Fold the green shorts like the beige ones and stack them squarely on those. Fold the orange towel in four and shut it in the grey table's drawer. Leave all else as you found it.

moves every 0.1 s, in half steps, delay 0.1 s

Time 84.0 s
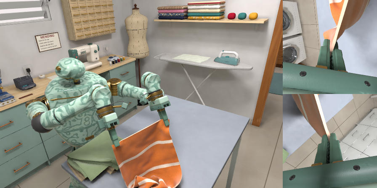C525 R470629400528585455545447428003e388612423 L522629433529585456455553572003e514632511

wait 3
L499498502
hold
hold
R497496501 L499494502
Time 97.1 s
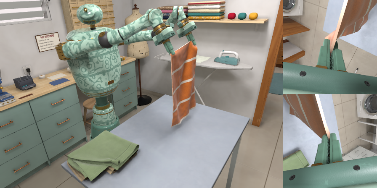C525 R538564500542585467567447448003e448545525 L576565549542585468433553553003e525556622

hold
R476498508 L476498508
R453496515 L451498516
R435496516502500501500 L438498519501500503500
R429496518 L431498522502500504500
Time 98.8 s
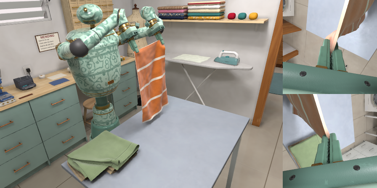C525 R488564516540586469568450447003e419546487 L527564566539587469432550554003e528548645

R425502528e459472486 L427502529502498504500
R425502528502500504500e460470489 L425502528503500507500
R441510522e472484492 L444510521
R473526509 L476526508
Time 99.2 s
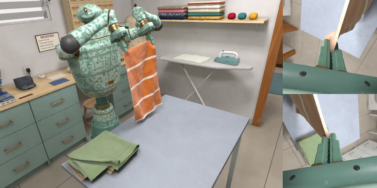C525 R471565523538587470569452446003e409540484 L510565572537588470431548554003e526540647

R498540499 L498540499
R509542494501500503500 L509544494
R519542486 L518542487500498500500e509540489
R534542472498500499500 L533540474498498496500e512556484
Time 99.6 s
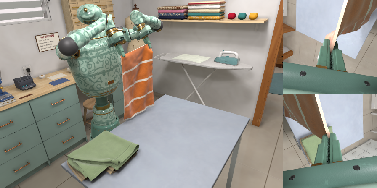C525 R470572523537588471569453445003e410544482 L509572572537588471431547555003e527544647

R546542461496500495500 L548540462
R554542456496500495500 L556542457498500496500
R558538454496500495500 L559540457496500495500
R560534451496500495500e521576511 L560534455496500495500
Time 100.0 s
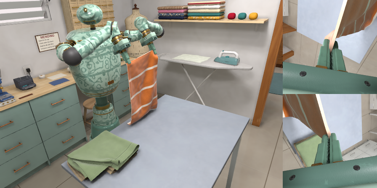C525 R479581515538587470569451446003e413557482 L518581565538588470431548554003e529556643

R561530449496500495500 L564530453496500495500
R562530447496500495500 L566530449494500494500
R565532447496500495500 L566532449e493558470
R565534447496500495500 L566532449496500495500
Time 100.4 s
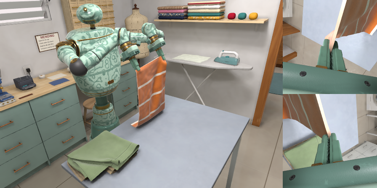C525 R495589504541586468567448447003e419575486 L533589553541585468433552553003e528570635

R564536448494500494500 L565534451494500494500
R562536447494500494500e524548530 L565534451494500494500
R560540451494500494500e523544531 L562538454494500494500
R555546455494500494500e517534525 L559544457497500493500
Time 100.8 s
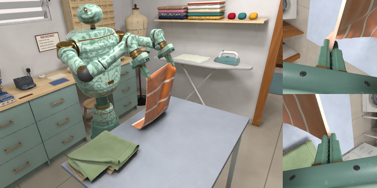C525 R508597493543584466566446448003e424585492 L547597542543584466434554551003e526578628

R551548457494500494500 L555546459495500492500
R549550458496500495500 L551548461494500494500
R545552463497500493500 L546550465494500494500
R538556467494500494500 L540556471
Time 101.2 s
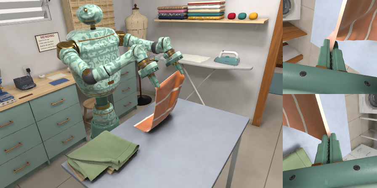C525 R520608484545582464565443450003e428588496 L559608533546582465436558550003e523583621

R533560471494500494500 L535558475496502495500
R532562473496500495500 L534560477494502494500
R526560478496500495500 L529558481494500494500
R517558485496500495500 L520558487496500495500
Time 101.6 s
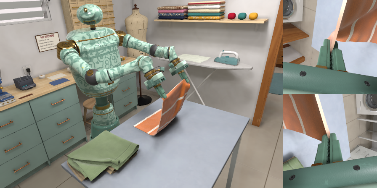C525 R527621478548580463563439451003e430591500 L566621527548580463438561549003e520588617

R510556488496500495500 L513554491496500495500
R506556490496502495500 L509554494496500495500
R505542492496502495500 L508540495496500495500
R502520497 L504518500
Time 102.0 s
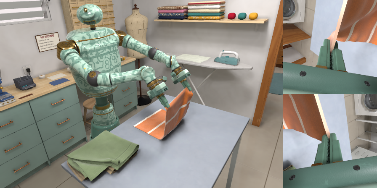C525 R530632476550578461561437452003e430594502 L568632525550578461439563548003e518592616

L502502501
hold
hold
hold
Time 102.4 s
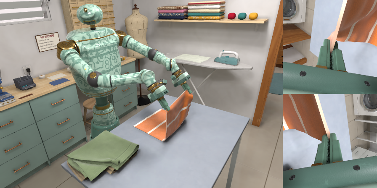C525 R530635476551577460560436453003e430595503 L569635525550577460440564547003e517593616

hold
hold
hold
hold
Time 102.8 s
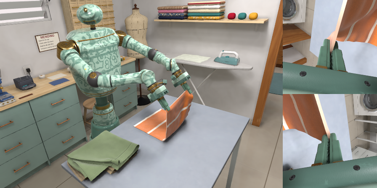C525 R530635476550577460560436453003e430595503 L569635525550577460440564547003e517593616

hold
hold
hold
hold
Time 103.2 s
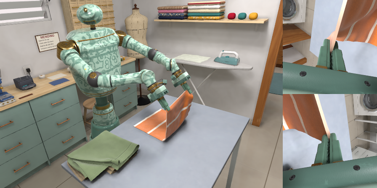C525 R530635476550577460560436453003e430595503 L569635525550577460440564547003e517593616

hold
hold
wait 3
R481508519498502499500 L488506519498502499500
R464520538497506498500 L474518533498506496500
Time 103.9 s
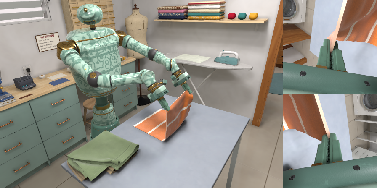C525 R529636477550576460560436453003e429597502 L568636526550577460440564548003e517594618

R456526550496508495500 L466526542496508495500
R455528552496508495500 L465528544495508497500
R450540551497506498500 L460540548497506498500
R447550554497504498500 L453550551498504496500
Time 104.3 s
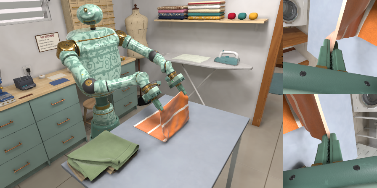C525 R519643489551574456556433451003e420607502 L560643535550574456444567549003e518601631

R443556556495504497500e452546508 L448556555498504496500
R442556558495504497500 L446556555496504495500
R442556558497504498500 L448556555
R443558556498504496500 L449556553497502498500
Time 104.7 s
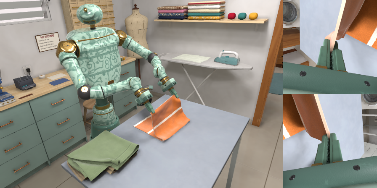C525 R507655501551572453553430452003e410617504 L549655547552572453447570549003e515608645

R450558549496502495500 L452556550495502497500e483522553
R454556542495502497500 L455556545496502495500
R456554539497502498500 L457554541498500496500
R458556540497500498500 L458554540498500496500
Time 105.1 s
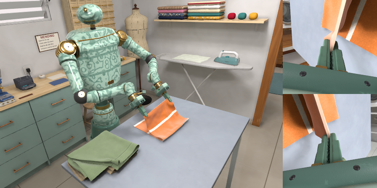C525 R498665510553569451551428453003e404623508 L541666555553570451449572547003e512612653

R458556540495500497500 L460554541496500495500
R459552538 L460554541
R466544531499500497500e480514513 L467544533
R476534523e487508506 L476532523498502499500
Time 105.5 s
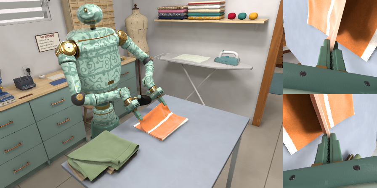C525 R489678519554567449549426454003e396629513 L531678564554567450450574546003e505618661

R480528516 L481528519
R480528516 L481528519
R480526516 L481526519
R482524517 L482524517
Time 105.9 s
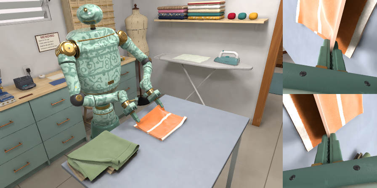C525 R485684522555567450549426454003e394631515 L527684568554567449451574546003e502621664

R489516510 L491516511
hold
hold
L500498500
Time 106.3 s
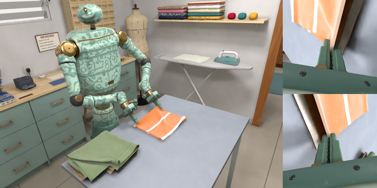C525 R483686524555567450549426454003e393632516 L526686569554567449451574546003e501621665

hold
R502492497 L504492498501498498500
R514468485499500502500 L518468487505494496500
R525444476501500503500 L532444476510488495500
R531432470502500504500 L538434470513486494500
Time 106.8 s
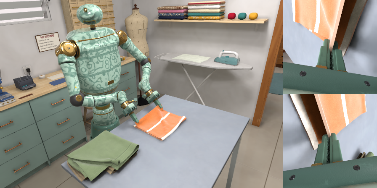C525 R485683523554567450549426454003e393631515 L527684568556567451451574546003e501621663

R532432468502502504500e525478476 L538434470513486494500
R536438466503502502500e530476476 L540440467510488495500
R541444462503500502500 L544448464509490497500e520486446
R542448460504500505500 L545450463509492497500
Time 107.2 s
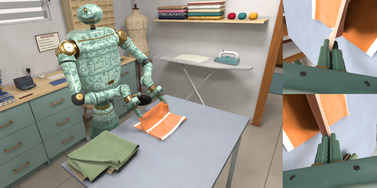C525 R492670516552570451551428453003e399627510 L536670562562569463449572548003e504621654

R542448460 L545450463509492497500
R541448462503500502500 L545450463508492498500
R541446462503500502500 L545448463508492498500
R541446462503500502500 L545448463509492497500
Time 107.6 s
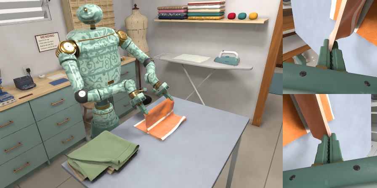C525 R502657506550573453553431451003e408620506 L547659553566570473447569550003e508616639

R542448460502500504500 L546450461509492497500
R545452455504500505500 L549452458508492498500
R549454453504500505500 L552454455510492499500
R552456452505500503500 L555456455510494499500
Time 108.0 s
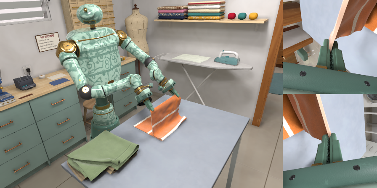C525 R512647497548575455555434449003e417612505 L557649544568571482445566551003e510610624

R551456450505500503500 L556458453510494499500
R551456450504500505500 L556458453508494498500
R549460453502500504500 L554460454507494500500
R542476460502500501500 L545476460
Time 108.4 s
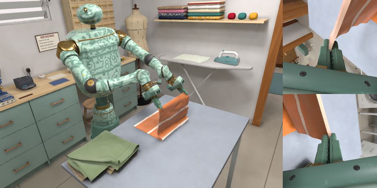C525 R522639488545578457557438447003e425604505 L568641534569572489443562553003e510601611

R528496471 L530494472501500498500
R499514497 L502512501
R472524522497500498500 L475524524498500496500
R458528535 L462530537
